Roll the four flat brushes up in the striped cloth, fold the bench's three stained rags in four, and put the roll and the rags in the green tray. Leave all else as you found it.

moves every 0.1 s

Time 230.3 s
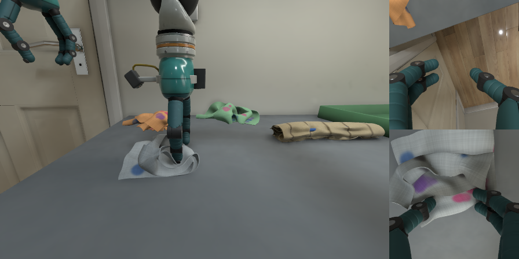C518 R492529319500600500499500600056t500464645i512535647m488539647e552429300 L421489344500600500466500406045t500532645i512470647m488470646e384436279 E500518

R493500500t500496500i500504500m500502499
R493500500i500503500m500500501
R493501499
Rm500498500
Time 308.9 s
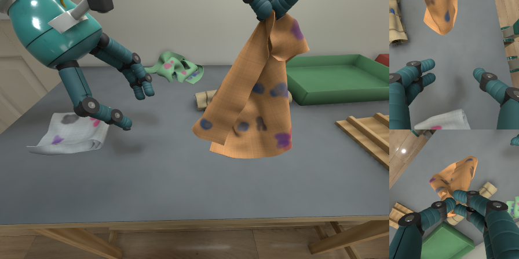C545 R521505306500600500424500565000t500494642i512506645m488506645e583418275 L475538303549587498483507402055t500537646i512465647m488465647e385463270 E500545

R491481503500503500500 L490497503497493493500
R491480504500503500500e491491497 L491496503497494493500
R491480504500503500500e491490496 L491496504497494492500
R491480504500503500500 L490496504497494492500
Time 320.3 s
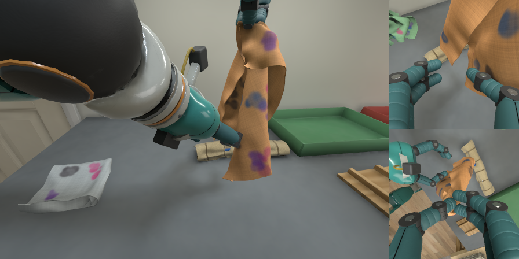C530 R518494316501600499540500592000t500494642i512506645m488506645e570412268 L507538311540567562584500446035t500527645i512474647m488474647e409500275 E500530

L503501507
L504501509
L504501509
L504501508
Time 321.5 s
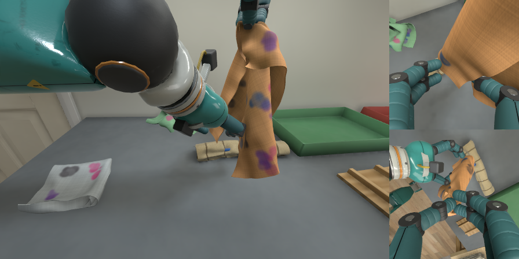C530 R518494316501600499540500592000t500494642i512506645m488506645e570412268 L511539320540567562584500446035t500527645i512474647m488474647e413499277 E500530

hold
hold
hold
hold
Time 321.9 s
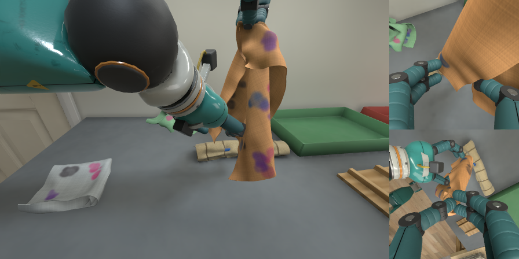C530 R518494316501600499540500592000t500494642i512506645m488506645e570412268 L511539320540567562584500446035t500527645i512474647m488474647e413499277 E500530

hold
hold
hold
hold
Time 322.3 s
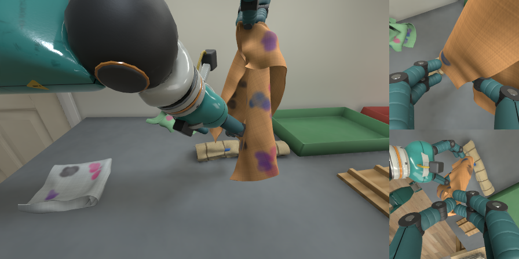C530 R518494316501600499540500592000t500494642i512506645m488506645e570412268 L511539320540567562584500446035t500527645i512474647m488474647e413499277 E500530

hold
hold
hold
hold
hold
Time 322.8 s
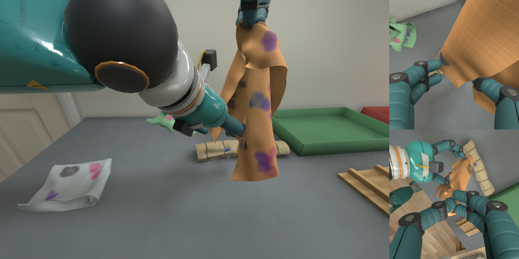C530 R518494316501600499540500592000t500494642i512506645m488506645e570412268 L511539320540567562584500446035t500527645i512474647m488474647e413499277 E500530

hold
hold
hold
hold
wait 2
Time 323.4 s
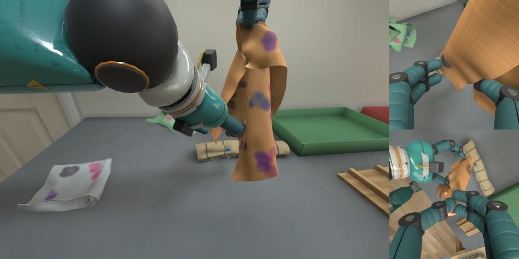C530 R518494316501600499540500592000t500494642i512506645m488506645e570412268 L511539320540567562584500446035t500527645i512474647m488474647e413499277 E500530

hold
hold
hold
hold
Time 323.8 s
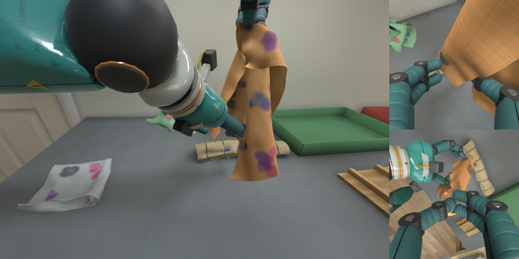C530 R518494316501600499540500592000t500494642i512506645m488506645e570412268 L511539320540567562584500446035t500527645i512474647m488474647e413499277 E500530

hold
hold
hold
hold
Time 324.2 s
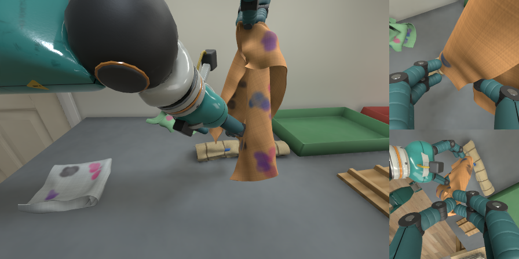C530 R518494316501600499540500592000t500494642i512506645m488506645e570412268 L511539320540567562584500446035t500527645i512474647m488474647e413499277 E500530

hold
hold
hold
hold
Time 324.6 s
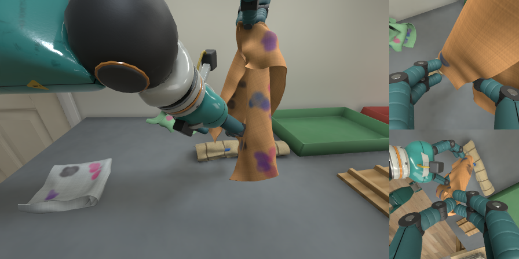C530 R518494316501600499540500592000t500494642i512506645m488506645e570412268 L511539320540567562584500446035t500527645i512474647m488474647e413499277 E500530

hold
Lt500499500i500502500m500502500
Lt500497499i500503499m500503499
Lt500499500i500502500m500501500
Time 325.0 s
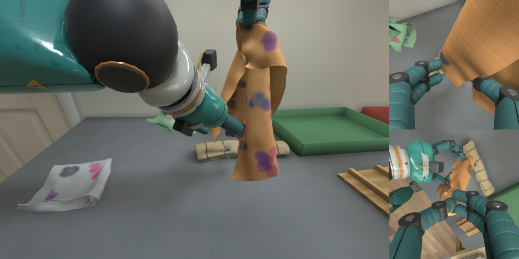C530 R518494316501600499540500592000t500494642i512506645m488506645e570412268 L511539320540567562584500446032t500525645i512476647m488476646e413499277 E500530

Lt500496499i500504499m500503499
Lt500501500i500501500m500500501
Lt500496499i500504499m500503499
Lt500501501i500500501m500500501
Lt500498500i500502500m500502500
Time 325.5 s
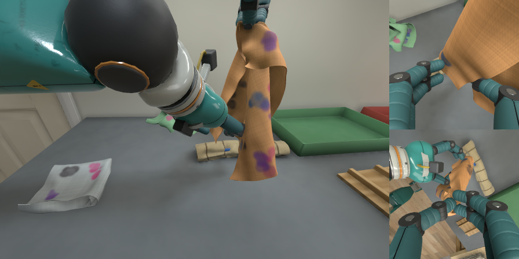C530 R518494316501600499540500592000t500494642i512506645m488506645e570412268 L511539320540567562584500446028t500523645i512478646m488477646e413499277 E500530

L500499501t500491497i500508498m500508498
Lt500482493i500515495m500515495
Lt500480492i500516494m500516494
Lt500486495i500512496m500512496
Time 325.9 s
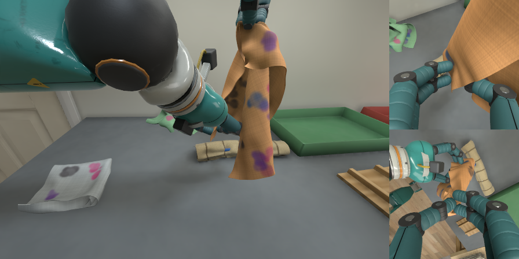C530 R518494316501600499540500592000t500494642i512506645m488506645e570412268 L511539320540567562584500446000t500507639i512491642m488490642e413499277 E500530

Lt500492498i500507498m500508498
Lt500494499i500506499m500506499
Lt500492498i500508498m500508499
Lt500491497i500510497m500509498
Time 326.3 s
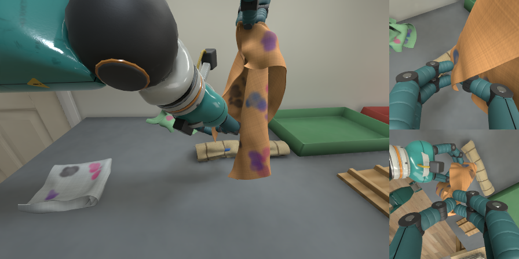C530 R518494316501600499540500592000t500494642i512506645m488506645e570412268 L511539320540567562584500446000t500507641i512491644m488491644e413499277 E500530

Lt500490496
Lt500489495i500511496m500510496
L500499500t500488495i500512496m500511496
hold
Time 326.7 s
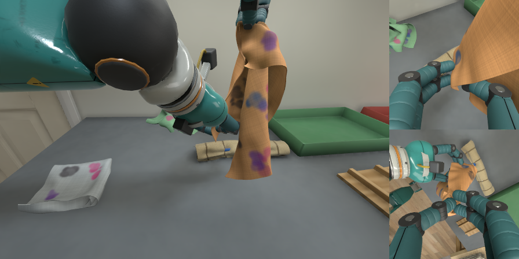C530 R518494316501600499540500592000t500494642i512506645m488506645e570412268 L511539320540567562584500446000t500506642i512494644m488493644e413499277 E500530

Lt500488494i500511495
Lt500487494i500511495m500512495
hold
Li500511495
Lt500487493
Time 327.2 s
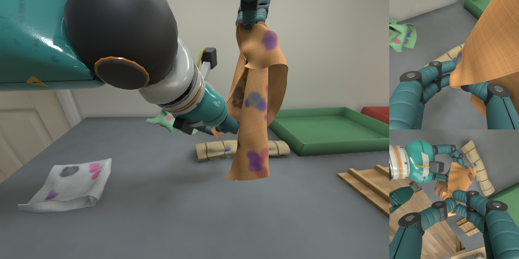C530 R518494316501600499540500592000t500494642i512506645m488506645e570412268 L511539320540567562584500446000t500506642i512494644m488493645e413499277 E500530

Li500512495m500513494
hold
Lt500486493
hold
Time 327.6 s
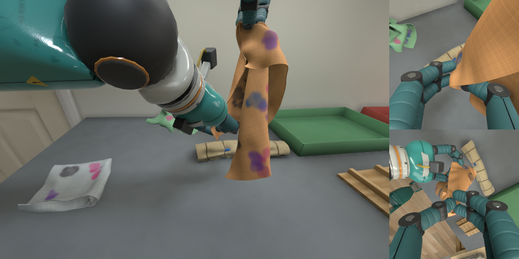C530 R518494316501600499540500592000t500494642i512506645m488506645e570412268 L511539320540567562584500446000t500506642i512495645m488493645e413499277 E500530

hold
R501500499500496500500 L494499499500504500500
R501501498500491500500 L489498498499508501500i500512494
R500502498500489500500 L487498497498510501500e480483498
